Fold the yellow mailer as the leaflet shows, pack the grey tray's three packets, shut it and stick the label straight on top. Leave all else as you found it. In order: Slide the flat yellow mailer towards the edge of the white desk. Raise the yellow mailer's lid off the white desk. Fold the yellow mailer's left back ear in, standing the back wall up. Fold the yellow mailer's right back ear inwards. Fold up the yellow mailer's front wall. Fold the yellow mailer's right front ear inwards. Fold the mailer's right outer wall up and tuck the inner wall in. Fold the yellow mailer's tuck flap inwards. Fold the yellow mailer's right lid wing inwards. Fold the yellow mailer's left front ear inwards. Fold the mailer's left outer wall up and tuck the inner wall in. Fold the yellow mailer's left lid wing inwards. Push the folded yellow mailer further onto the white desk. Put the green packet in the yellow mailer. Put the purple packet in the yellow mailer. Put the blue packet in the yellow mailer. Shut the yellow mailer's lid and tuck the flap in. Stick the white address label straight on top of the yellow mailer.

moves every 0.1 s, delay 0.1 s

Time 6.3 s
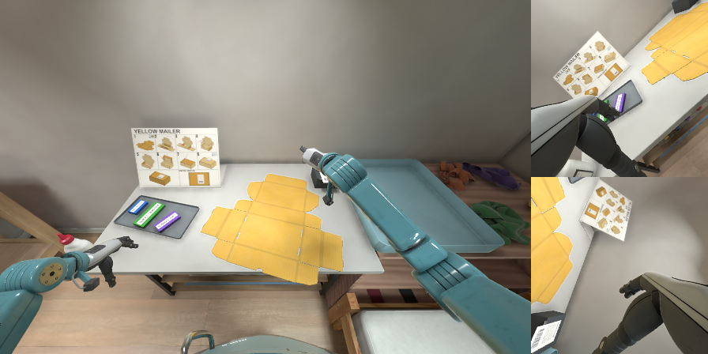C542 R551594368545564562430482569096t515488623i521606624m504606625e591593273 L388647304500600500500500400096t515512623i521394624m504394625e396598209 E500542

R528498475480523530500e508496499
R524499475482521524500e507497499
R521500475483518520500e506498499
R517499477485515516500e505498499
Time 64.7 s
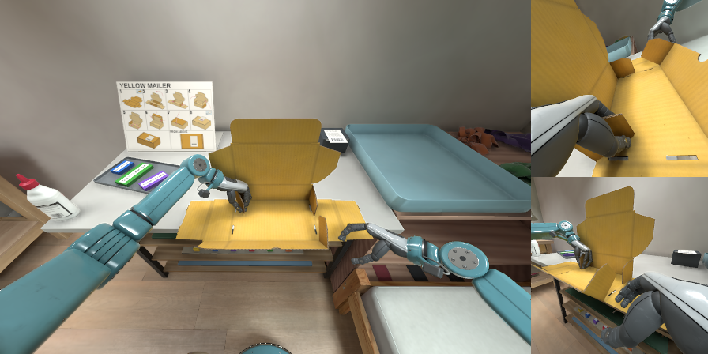C542 R563623305430571494479487597050t515515624i521579625m504579625e620589217 L482628345515596476411502454000t516462624i521449626m505449623e424585283 E500542

R497510495492520513500
R497516496493520514500
R497522496494519514500
R497525497494517513500
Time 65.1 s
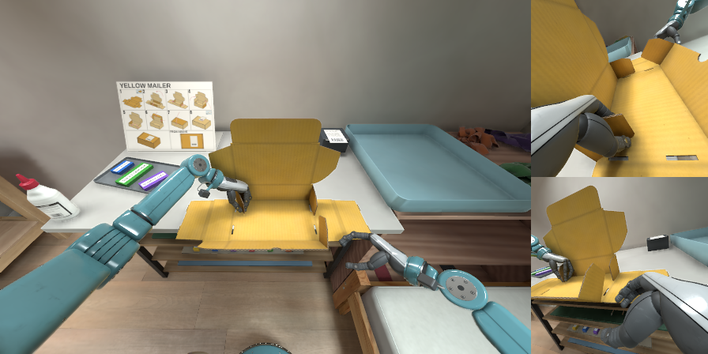C542 R561627303417556510510496599050t515515624i521579625m504579625e615592206 L482628345515596476411502454000t516462624i521449626m505448623e424585283 E500542

R497526501496515512500
R497526509498512511500
R497523517500509509500
R498514522500505504500
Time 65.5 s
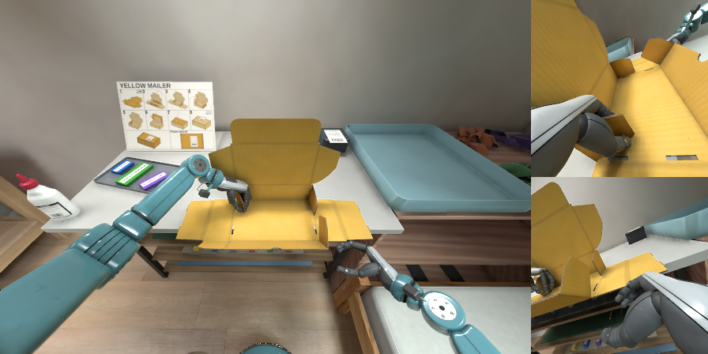C542 R560638306412540526531505595050t515515624i521579625m504579625e601602201 L482628345515596476411502454000t516462624i521449626m505448623e424585283 E500542

R500505523500502501500
R501501516
R500501507
hold
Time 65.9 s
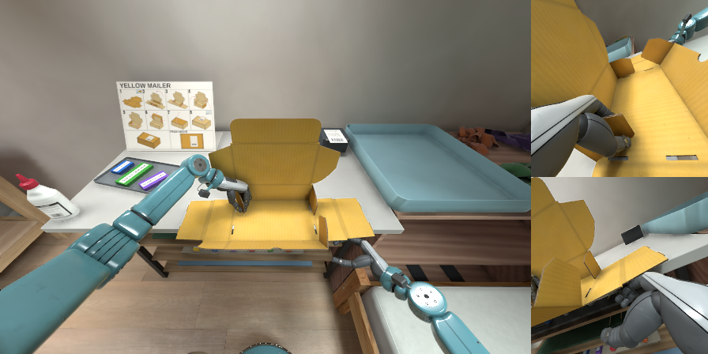C542 R560639312412539528532505595050t515515624i521579625m504579625e599604206 L482628345515596476411502454000t516462624i521449626m505449623e424585283 E500542

hold
R501485502501500496500
R502471502503500493500i500500501
R500468502506500490500
R496474502507500487500
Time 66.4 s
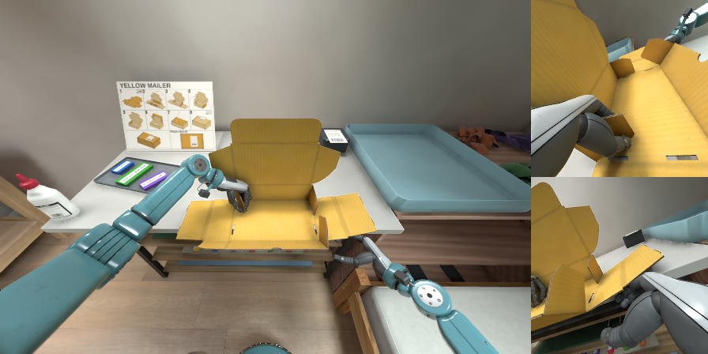C542 R560633312414543529533501595050t515515624i521580625m504579625e604601205 L482628345515596476411502454000t516462624i521449626m505449623e424585283 E500542

R492478502508501483500i500499500
R489480501509501480500
R488479501510502479500
R487480501509502479500
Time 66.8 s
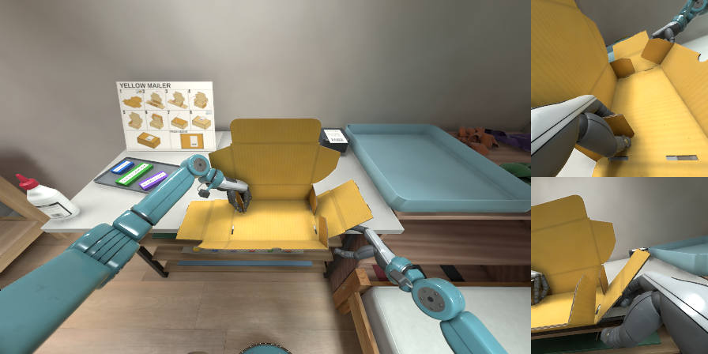C542 R557623312429560537531480593050t515514624i521579626m504579625e596604201 L482628345515596476411502454000t516462624i521449626m505448623e424585283 E500542

R481491500506502486500i501500499
R476504501
R480505504502501498500
R487498508504501498500
